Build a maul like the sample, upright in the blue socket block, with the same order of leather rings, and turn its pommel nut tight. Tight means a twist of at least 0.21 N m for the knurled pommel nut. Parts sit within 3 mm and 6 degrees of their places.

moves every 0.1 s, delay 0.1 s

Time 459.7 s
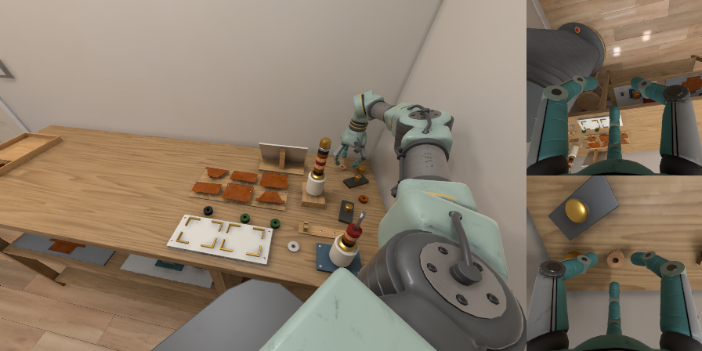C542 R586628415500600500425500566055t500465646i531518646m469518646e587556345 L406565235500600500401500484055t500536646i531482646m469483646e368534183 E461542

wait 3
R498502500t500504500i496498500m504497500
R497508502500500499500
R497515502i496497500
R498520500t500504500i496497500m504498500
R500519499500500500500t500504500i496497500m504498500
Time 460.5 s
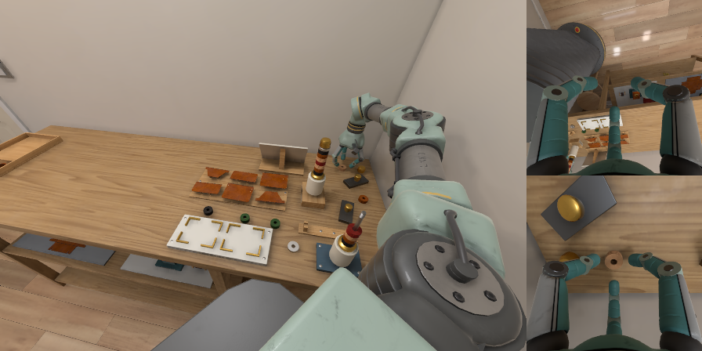C542 R585632416501600500425500566046t500469646i527515646m473515646e584558347 L406565235500600500401500484055t500536646i531482646m469483646e368534183 E461542

R500514498i496498500m504498500
R500507498t500504500i496498500m504498500
Rt500504500i496498500m504498500
Ri496498500m504498500
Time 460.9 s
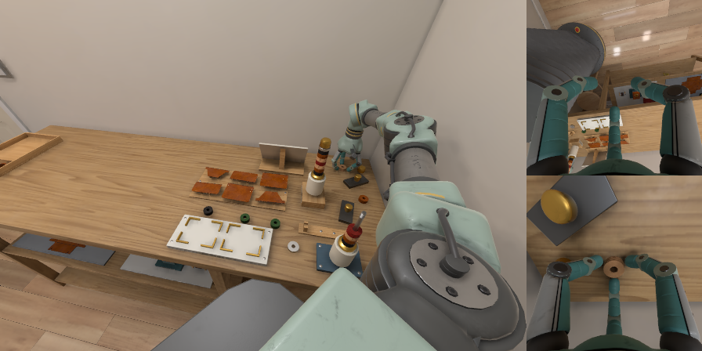C542 R585636416500600500425500566035t500474646i522513646m478513646e583560347 L406565235500600500401500484055t500536646i531482646m469483646e368534183 E461542

Rt500504500i496498500m504498500
Rt500504500i496498500m504498500
Ri496498500m504498500
Rt500501500i497498499m503498499
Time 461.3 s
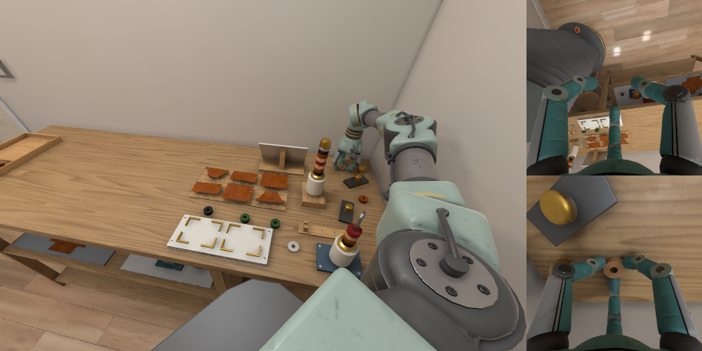C542 R585636416500600500425500566029t500477646i519511647m481512647e583560347 L406565235500600500401500484055t500536646i531482646m469483646e368534183 E461542

Rt500506497i490494495m510494495
Rt500512495i484491491m516490491
Rt500513494i483490491m517490491
hold
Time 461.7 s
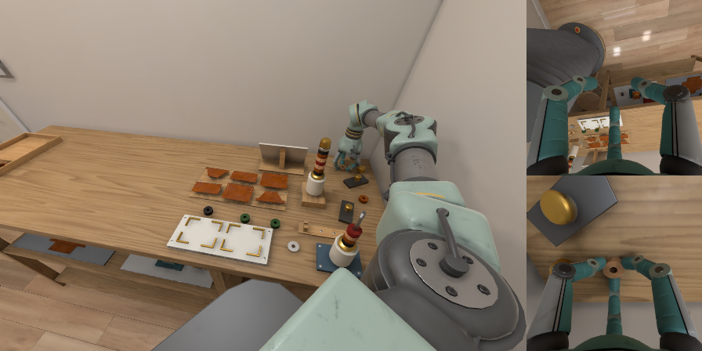C542 R585636416500600500425500566026t500478646i518510646m482510646e583560347 L406565235500600500401500484055t500536646i531482646m469483646e368534183 E461542

Ri484491491
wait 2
R500484499
R499469498
R494451496500499500500
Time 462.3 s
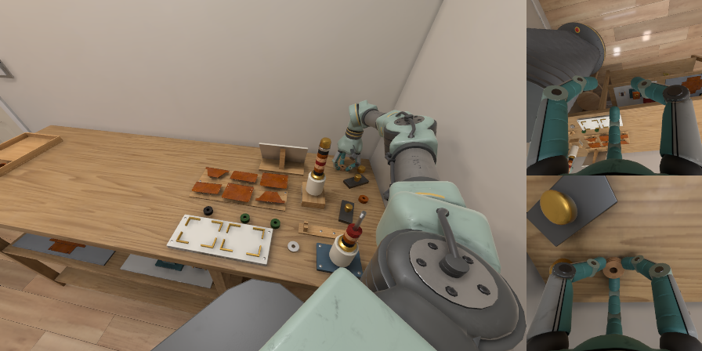C542 R585634416500600500425500566025t500478646i518510646m482510646e584559347 L406565235500600500401500484055t500536646i531482646m469483646e368534183 E461542

R487440493500497500500
R480434491500496500500
R476432490500496500500e507469493
R472433488500496500500e504471495
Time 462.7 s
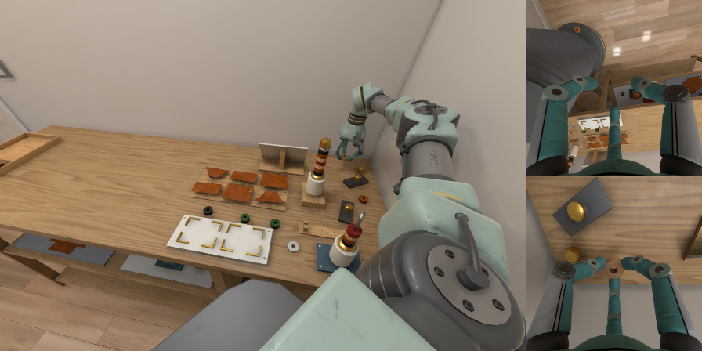C542 R581616415500600500423500563025t500478646i518510646m482510646e588550344 L406565234500600500401500484055t500536646i531482646m469483646e368534183 E461542

R470434487500496500500
R467436486499496500500
R465437486499495500500
R462439485499495500500
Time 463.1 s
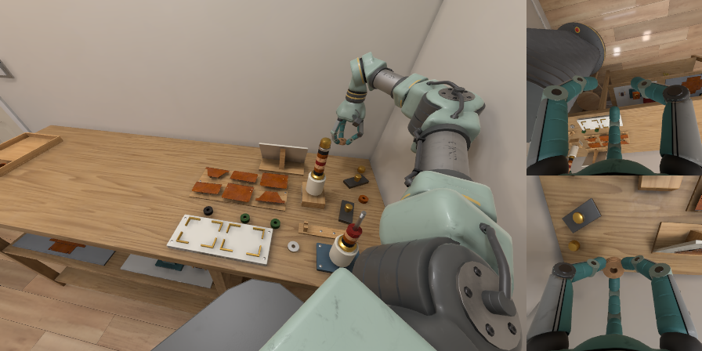C542 R572595411500600500420500560025t500478646i518510646m482510646e589542343 L406565235500600500401500484055t500536646i531482646m469483646e368534183 E461542

R459440484500495500500
R456443482500496500500
R454447481500496500500
R455458481500496500500i484492492m515490492
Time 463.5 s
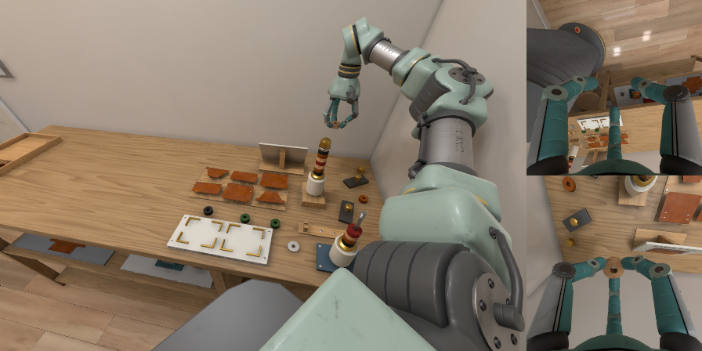C542 R558576406500600500417500555025t500478646i518510646m482510646e585533343 L406565235500600500401500484055t500536646i531482646m469483646e368534183 E461542

R457470482500496500500
R466485486
R475497490500498500500
R487503494
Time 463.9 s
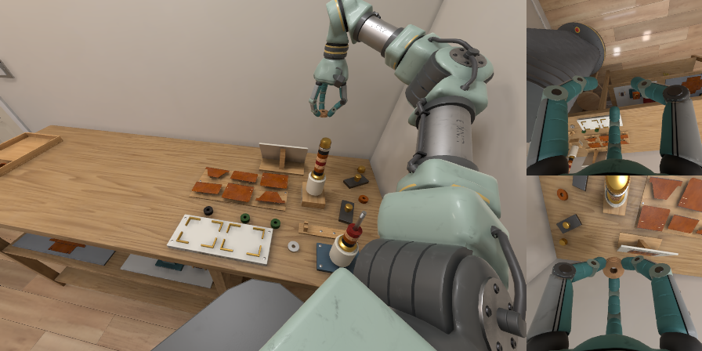C542 R545567401501600500415500552025t500478646i517510646m482510646e581529344 L406565235500600500401500484055t500536646i531482646m469483646e368534183 E461542

hold
R499500498
hold
hold
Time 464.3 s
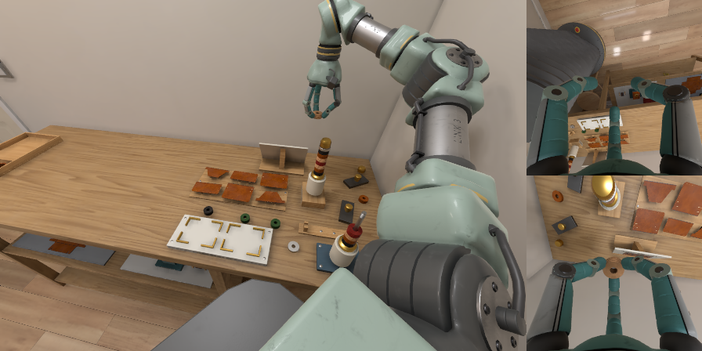C542 R543569400500600500414500551025t500478646i517510646m482510646e581529344 L406565235500600500401500484055t500536646i531482646m469483646e368534183 E461542

hold
B501506500
B504515500
B507527500
B510538500
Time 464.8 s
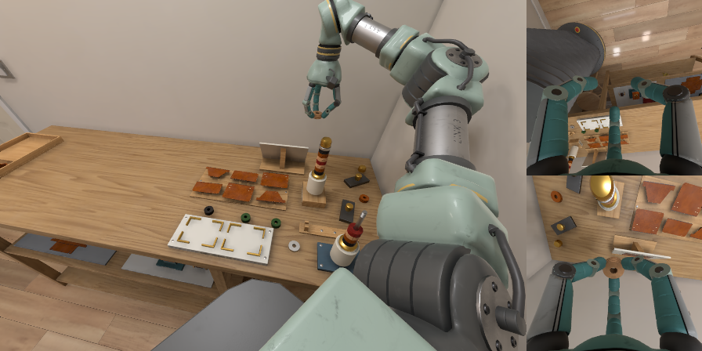C542 R542569400500600500414500552025t500478646i517510646m482510646e577529343 L405564234499600499401499484055t500536646i531482646m469483646e364534181 E461542

B512549500
B514557500
B516563500
B517567501
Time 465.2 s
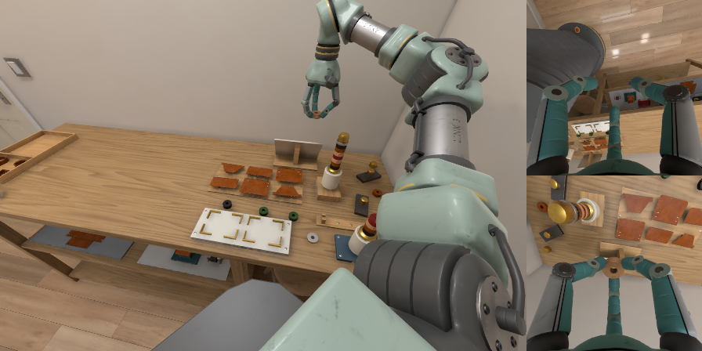C542 R542568400501600500414500551025t500478646i517510646m482510646e577529343 L405565234500600500401500484055t500536646i531482646m469483646e365535181 E461542

B517569501
B517569500
B517567500
B516564500
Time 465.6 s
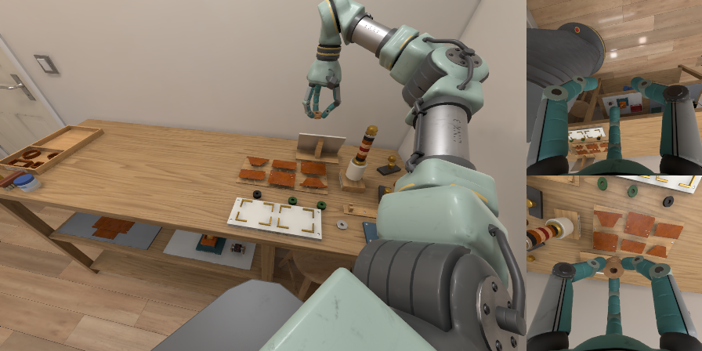C542 R543569400501600500414500551025t500478646i517510646m482510646e578529343 L406565235500600500401500484055t500536646i531482646m469483646e365534182 E461542

B515558501
B513550500
B510540500
B507529500
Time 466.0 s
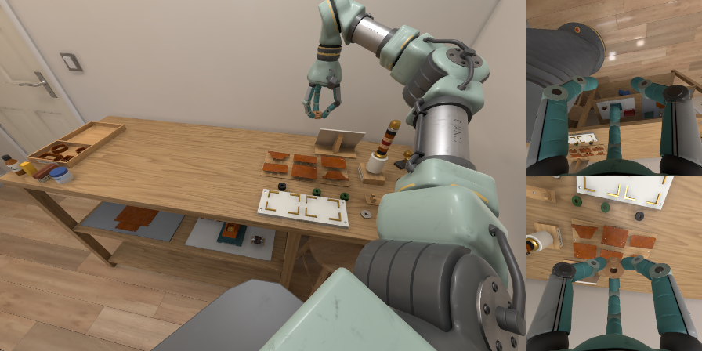C542 R543568401501600500414501551025t500478646i517510646m482510646e581529344 L406565235500600500401500484055t500536646i531482646m469483646e368534183 E461542

B504518500
B502507499
B501501492
B501498480
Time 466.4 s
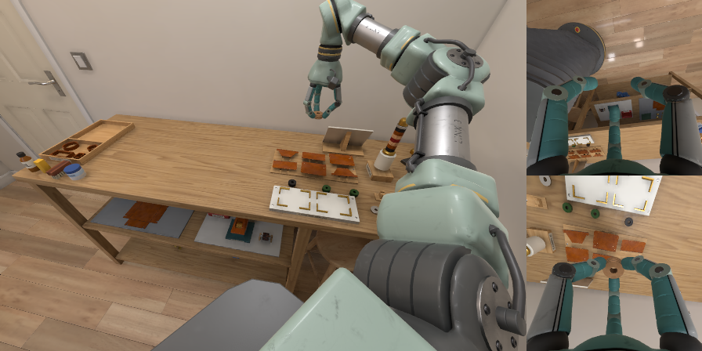C542 R544568401501600500414500551025t500478646i517510646m482510646e583529345 L407565235500600500401500484055t500536646i531482646m469483646e369534185 E461542

B502498465
B503498453
B503499442
B503498433
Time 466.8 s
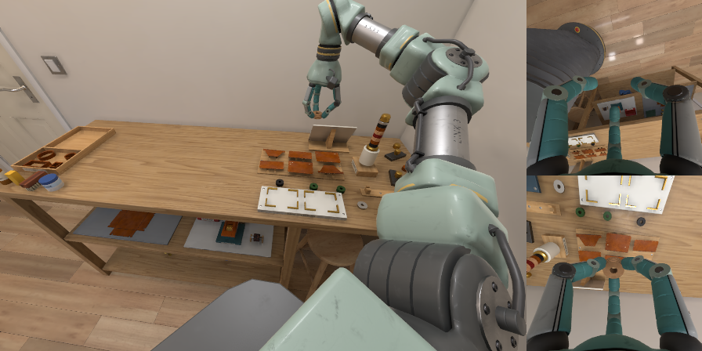C542 R543569401501600500414500551025t500478646i517510646m482510646e583529343 L406565235500600500401500484055t500536646i531482646m469483646e367534186 E461542

B504497425
B505497420
B505497417
Rt500513494i485491492 B504497417
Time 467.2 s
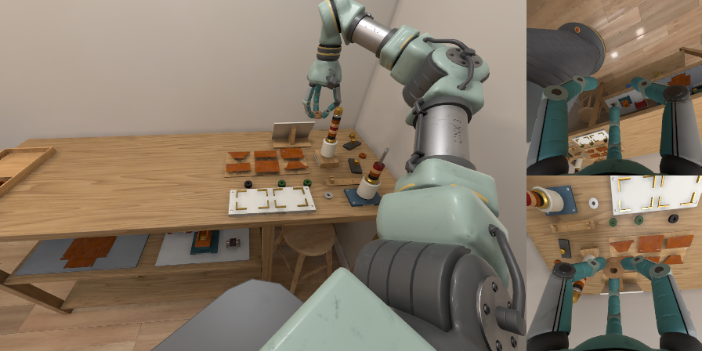C542 R543569400500600500414500551025t500478646i517510646m482510646e584529342 L406565235500600500401500484055t500536646i531482646m469483646e367534188 E461542

B504497419
B504497424
B504498430
B503498439
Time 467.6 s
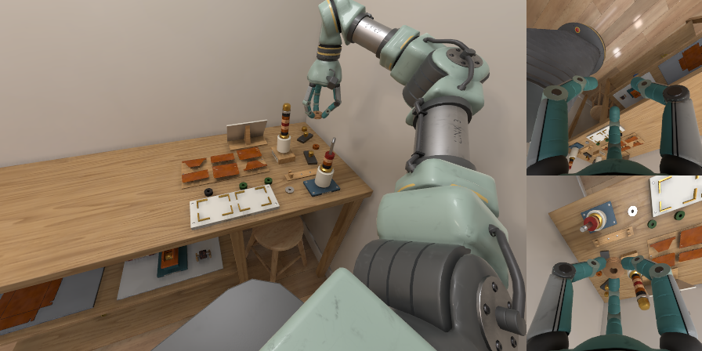C542 R543569400500600500414500551025t500478646i517510646m482510646e584529342 L406565234500600500401500484055t500536646i531482646m469483646e367534187 E461542

B503498449
B503498462
B502499475
B500500488
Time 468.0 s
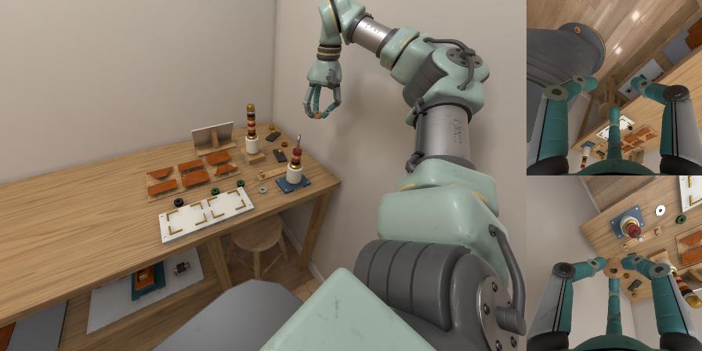C542 R543569400500600500414500551025t500478646i517510646m482510646e581529344 L406565234500600500401500484055t500536646i531482646m469483646e367534184 E461542

hold
hold
hold
hold
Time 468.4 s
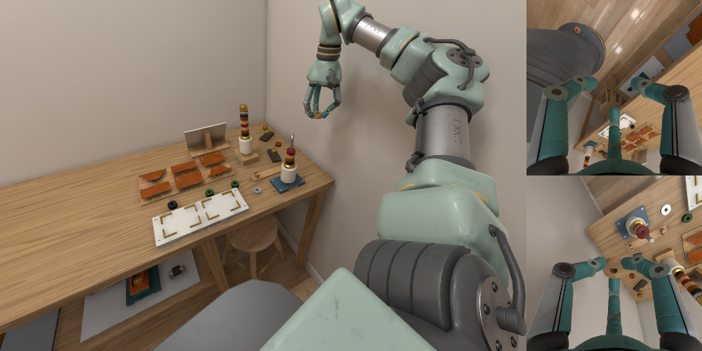C542 R543568400500600500414500551025t500478646i517510646m482510646e581529344 L406565234500600500401500484055t500536646i531482646m469483646e368534183 E461542

hold
R492494497500498500500
R481489495500495500500
R466490492500492500500
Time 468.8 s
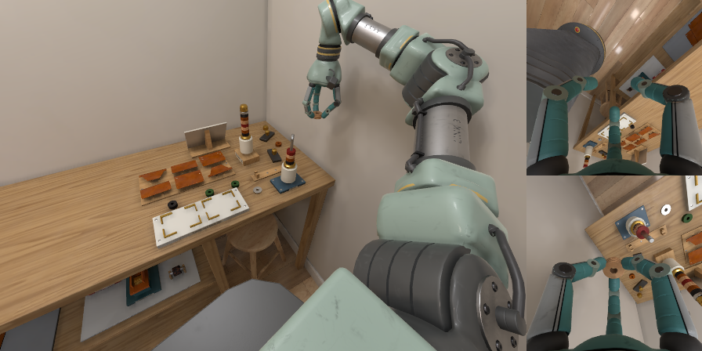C542 R542568400500600500414500551025t500478646i517510646m482510646e580528344 L406565235500600500401500484055t500536646i531482646m469483646e368534183 E461542

R456496490500489500500
R455506490500489500500
R461512491500490500500
R474515494500493500500
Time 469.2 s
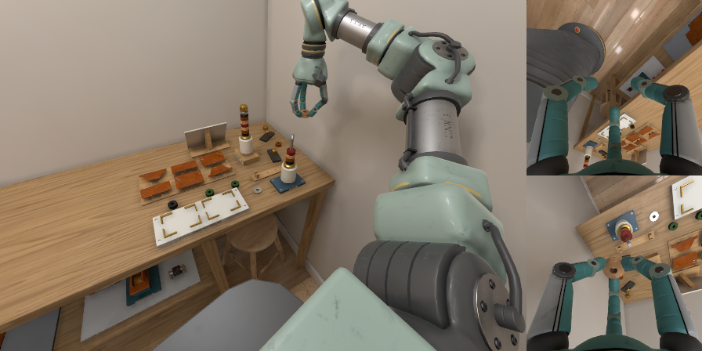C542 R529568398501600500409501541025t500478646i517510646m482510646e573527347 L406565235500600500401500484055t500536646i531482646m469483646e368534183 E461542

R485514496
R494509497500498501500
hold
hold
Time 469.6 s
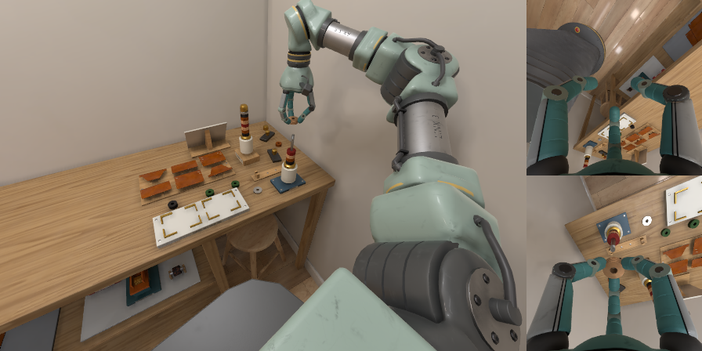C542 R523572397501600500407501536025t500478646i517510646m482510646e572529348 L406565234500600500401500484055t500536646i531482646m469483646e368534183 E461542

hold
hold
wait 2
R501499500
hold
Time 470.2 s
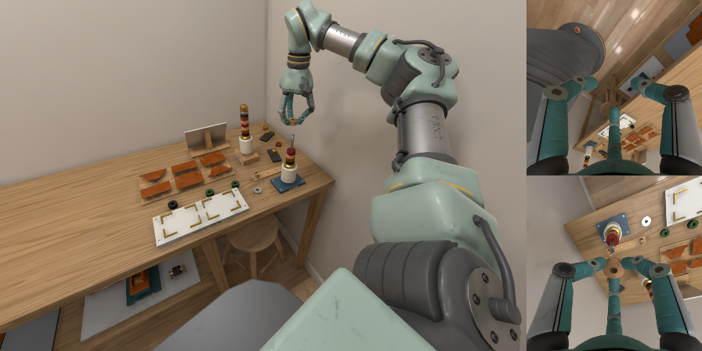C542 R523572397500600500407500536025t500478646i517510646m482510646e572530348 L406565234500600500401500484055t500536646i531482646m469483646e368534183 E461542

hold
hold
hold
R500498498
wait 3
R502509494501500498500
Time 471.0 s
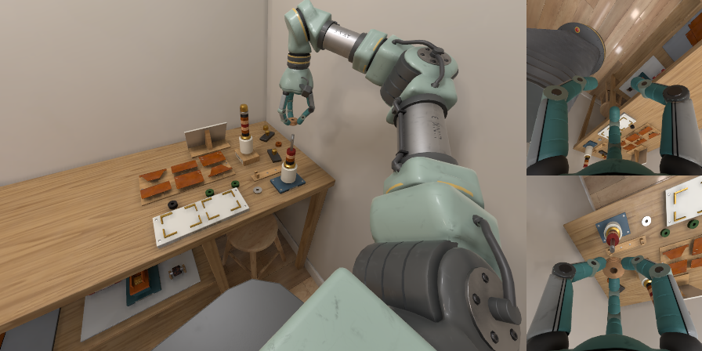C542 R523572397500600500407500536025t500478646i517510646m482510646e572530348 L406565234500600500401500484055t500536646i531482646m469483646e368534183 E461542

R503518490502500497500
R504522489
R503519493
R502513496
